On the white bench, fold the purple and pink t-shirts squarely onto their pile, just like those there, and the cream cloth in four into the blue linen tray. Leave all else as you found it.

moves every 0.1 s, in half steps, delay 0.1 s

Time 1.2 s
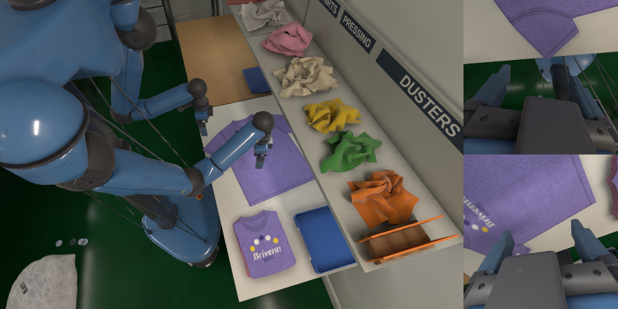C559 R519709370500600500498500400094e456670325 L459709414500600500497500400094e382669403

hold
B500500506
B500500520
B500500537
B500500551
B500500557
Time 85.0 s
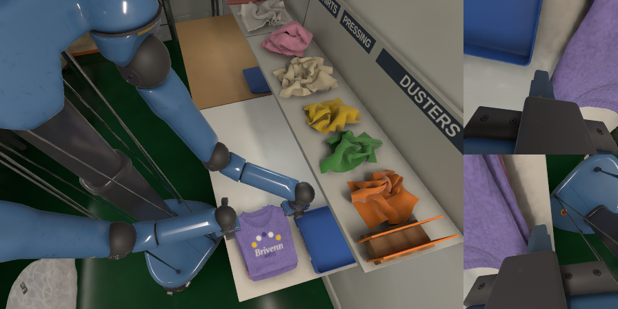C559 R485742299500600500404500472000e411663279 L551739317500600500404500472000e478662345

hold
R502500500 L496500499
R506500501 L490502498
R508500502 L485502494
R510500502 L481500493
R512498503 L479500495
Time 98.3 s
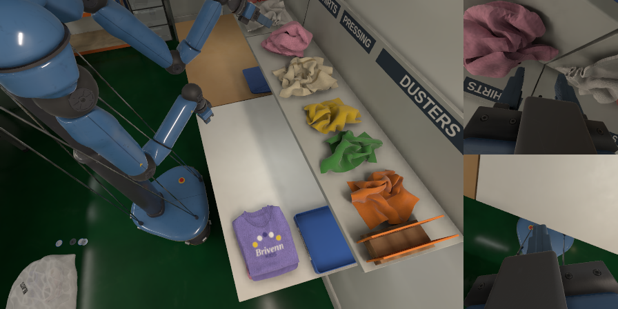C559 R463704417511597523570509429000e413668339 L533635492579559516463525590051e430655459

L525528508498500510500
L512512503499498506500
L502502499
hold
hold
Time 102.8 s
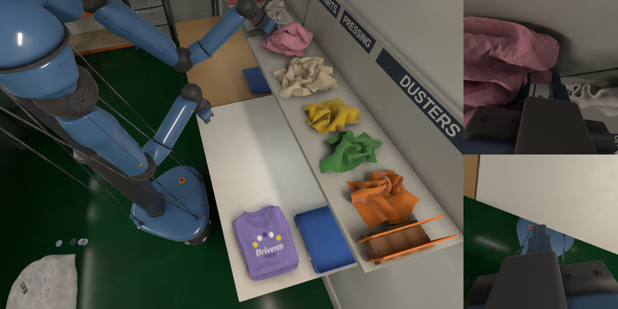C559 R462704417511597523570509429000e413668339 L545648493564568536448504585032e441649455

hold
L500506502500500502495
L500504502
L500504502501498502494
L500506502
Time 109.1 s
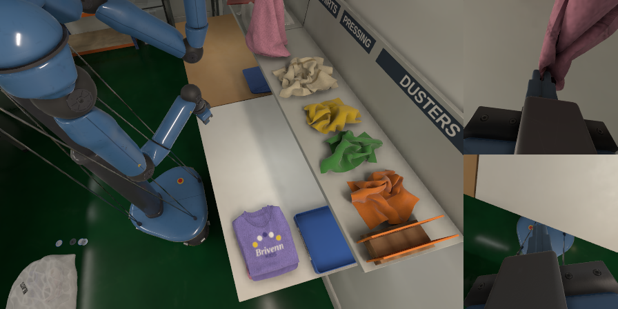C559 R461704416511597523570509429000e411668338 L522553469597490520483529594004e451637454

B450488497
B444487496
B442487496
B445488496
B451489496
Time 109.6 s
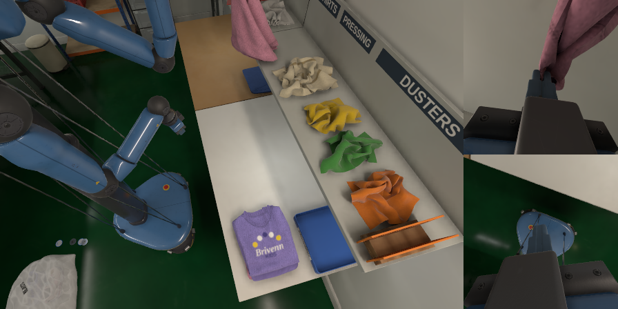C559 R431703400512596523569509428000e384668326 L491551452597488519485529595004e426637440

B460491497
B471493498
B485496499
hold
hold
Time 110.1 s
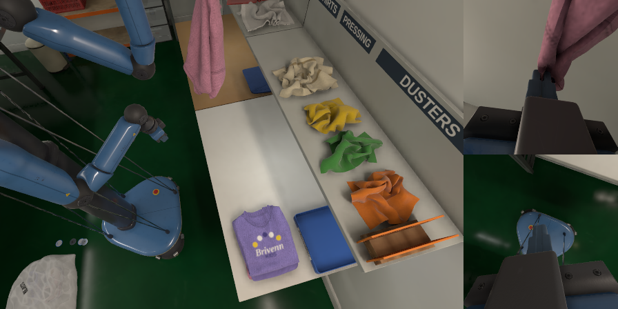C559 R416703393512596523568509427000e366668317 L476551443598488518486529595004e409637431

hold
hold
hold
hold
hold
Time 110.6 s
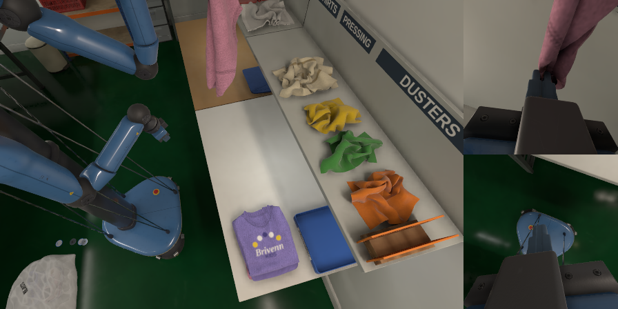C559 R418704394512597523568509427000e366668317 L479552445598489518485529595004e409637431

hold
hold
hold
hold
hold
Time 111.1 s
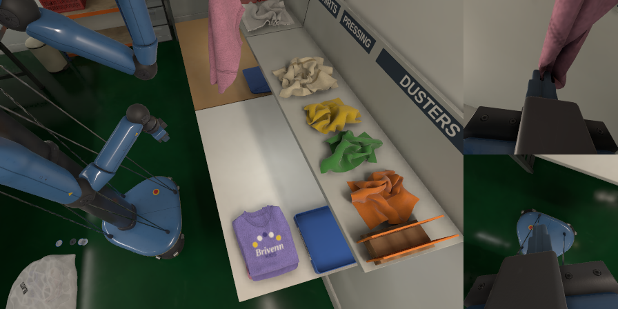C559 R418704393512597523568509427000e366668317 L479552444598489518485529595004e409637431

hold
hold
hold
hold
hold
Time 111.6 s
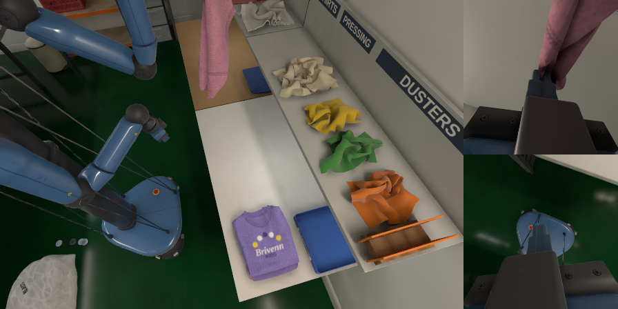C559 R417704393512597523568509427000e366668317 L478552444598489518486529595004e409637431

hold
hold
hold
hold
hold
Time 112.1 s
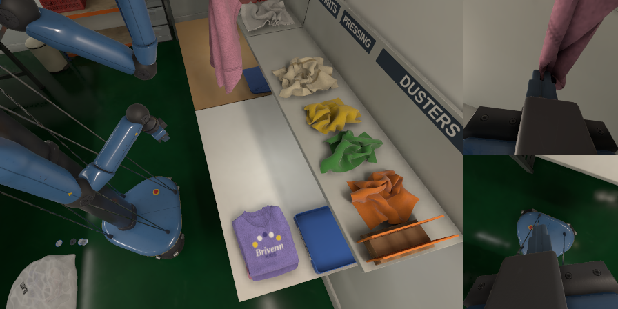C559 R417704393512597523568509427000e366668317 L478552444598489518486529595004e409637431

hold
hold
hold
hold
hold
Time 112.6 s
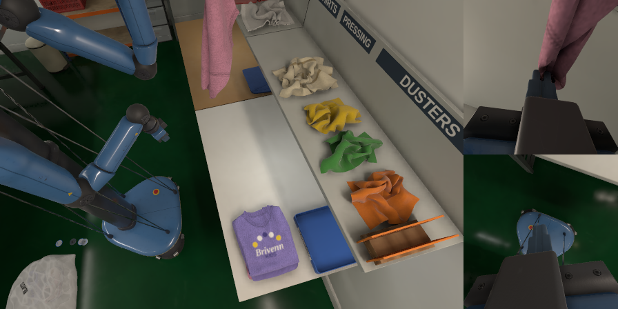C559 R417704393512597523568509427000e366668317 L478552444598489518486529595004e409637431

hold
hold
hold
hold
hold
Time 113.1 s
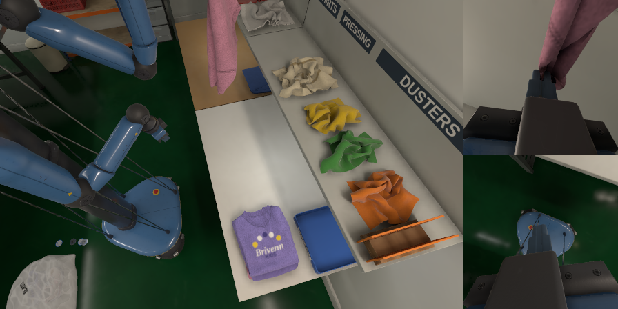C559 R417704393512597523568509427000e366668317 L478552444598489518486529595004e409637431

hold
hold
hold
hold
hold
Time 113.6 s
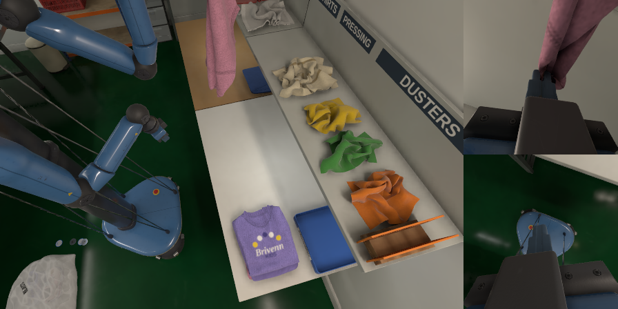C559 R417704393512597523568509427000e366668317 L478552444598489518486529595004e409637431

R509494490503498497510 L500506500
R522488479508498492521 L502514500
R532480469514498487500 L504524499500498502500
R540474463515496481534 L505530497
R543470459517494480500 L505534497
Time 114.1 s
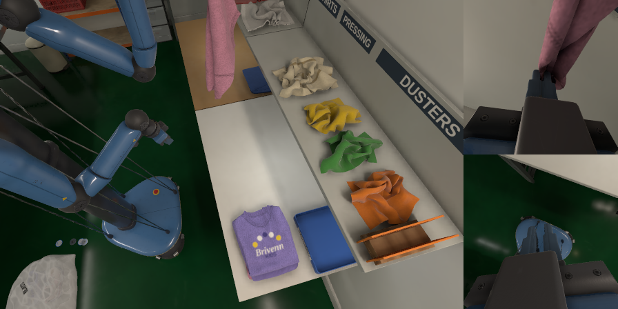C559 R423700388519593530570509429021e363669313 L479556444598490519484529594004e407640430

R543468461517494482520 L503534497500498502500
R542468465517496482500 L503536497
R543468467517496480512 L503536497
R543464469520496478500 L501538496500500502500
R542462471522496479511 L499540496499500504500
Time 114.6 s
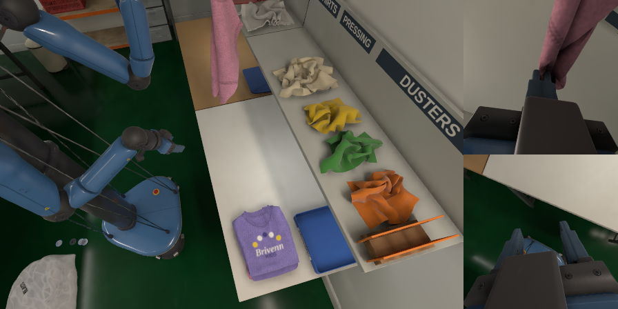C559 R435692378533582547575507435060e354668306 L480566443598491520483529594004e400647428

R542460471522496477500 L500540492499500504500
R542460473522496477510 L502540490497500505500
R536458478524496477500 L502538490497500505500
R529460483524496477506 L502536492499500504500
R524460487524498477500 L502536492501500504500
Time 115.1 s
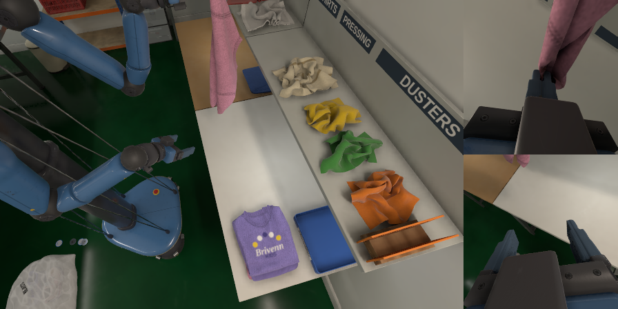C559 R446680370546561564579504439087e347667307 L481578441598496521481530594004e392653425

R517460490524498477505 L500532492499500504500
R512464493524498479500 L500526492499500504500
R508468494521500483500 L500520492
R503476497516500485500 L502516492500500502500
R502484499511500490500 L501510494
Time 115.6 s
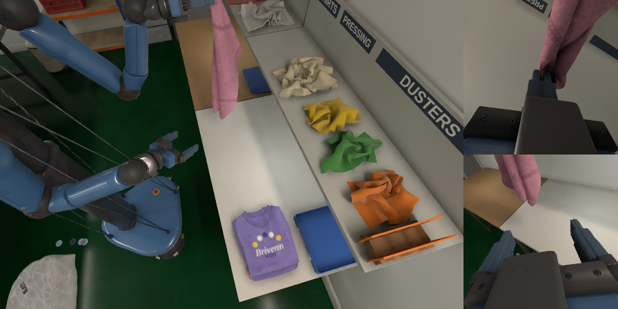C559 R450670368555536575581501441092e341666309 L481586439598500521480529594004e387656423

R502492499505500495500 L500506498
R500498500502500499500 L500502500
hold
hold
hold
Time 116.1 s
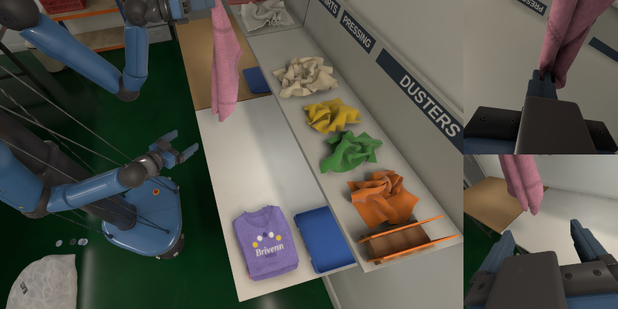C559 R450669368556531577581500441092e340665309 L481587438598500521480529594004e386657423

hold
R498498500
L498498500
hold
hold
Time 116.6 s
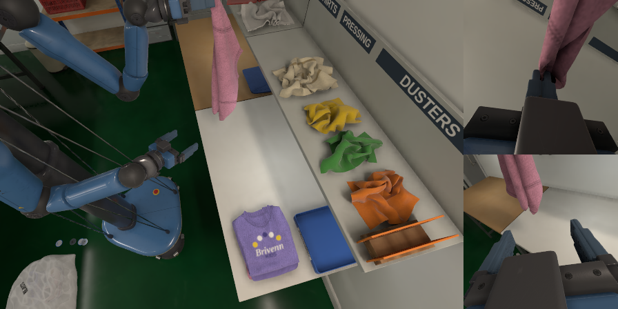C559 R450669368556531577581500441092e339665309 L481587438598500521480529594004e386657423

hold
hold
hold
hold
hold
hold
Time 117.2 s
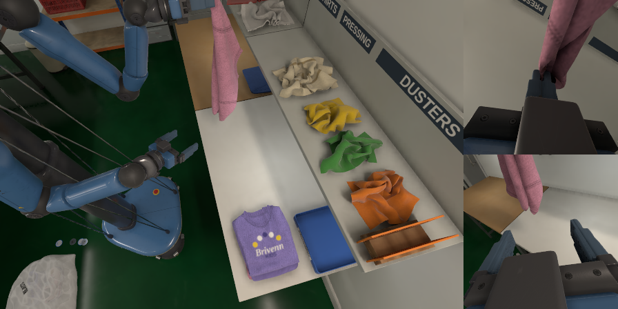C559 R450669368556531577581500441092e339665309 L481587438598500521480529594004e386657423

hold
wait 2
R496506516500502500500
R494512533498504501500
R491520551497508503500
R487526567497510503500
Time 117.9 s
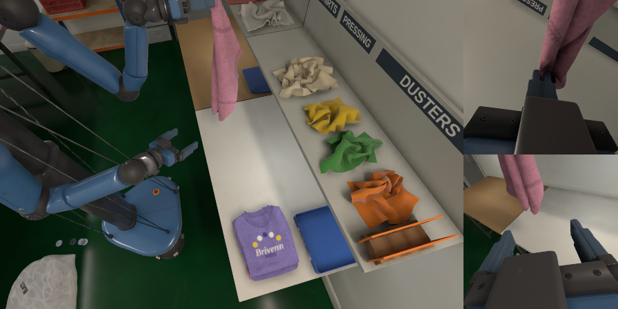C559 R449670372557532576580500440092e340665307 L481587438598500521480529594004e386657423

R486528573497510503500
R486526573497512503500
R486526573495512503500
R486526575496510501500
R486526575497510503500
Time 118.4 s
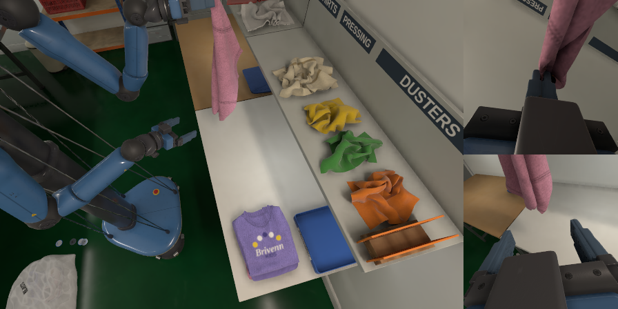C559 R446678391564537568573500431092e348666300 L481587438598500521480529594004e386657423

R486526571497510503500
R488522565497510503500
R489520559497510503500
R491516545
R492512531500504502500
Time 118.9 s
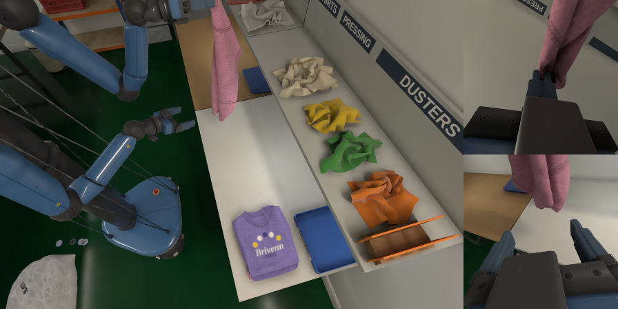C559 R443685410569540560566500425092e360668308 L481587438598500521480529594004e386657423

R496506516
L499498498
hold
hold
R500504498 L504508501497500505500
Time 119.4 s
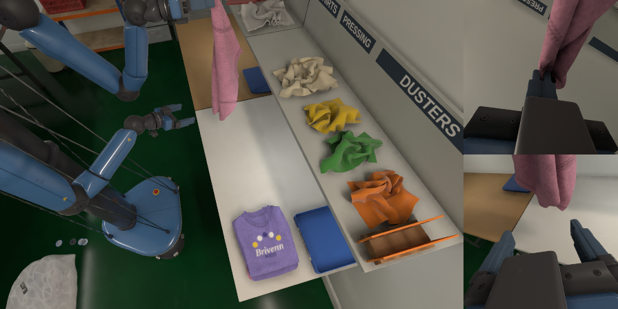C559 R442686415570541559564500423092e362669311 L481587438598500521480529594004e386657423

R500508498498502500500 L508518502491498510500
R503512497 L512526503488498516500
R503514497 L514532503484498521500
R503516495500502502500 L514536503482498522500
R503514495 L514536501482498522500
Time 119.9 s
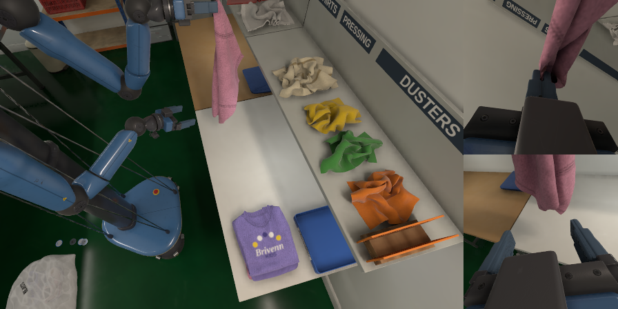C559 R443689414570541558564500423092e362669311 L483592439597513522475534590004e389655423

R503512497 L514532503482496522500
R501514496500502500500 L512528503484496523500
R501512496 L510526502484498523500
R503510497500502502500 L510524502482498522500
R503508497 L508522502481494518500
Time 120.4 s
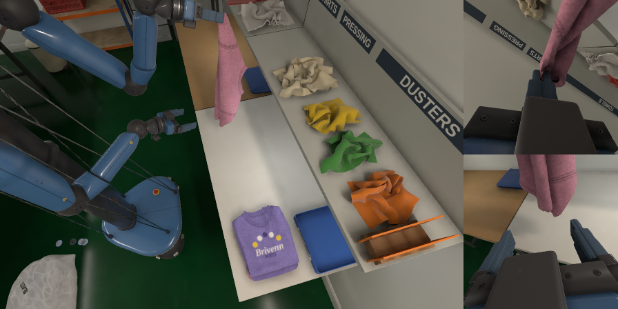C559 R444693413571542557562500422092e362669310 L487601440591537520464542584004e397650424

R503506497500502500500 L506520501480490514500
R501506496 L506516501479488509500
R501506496 L506516501477486509500
R501506496498502501500 L506516501476484506500
R503506497 L506516501476482506500
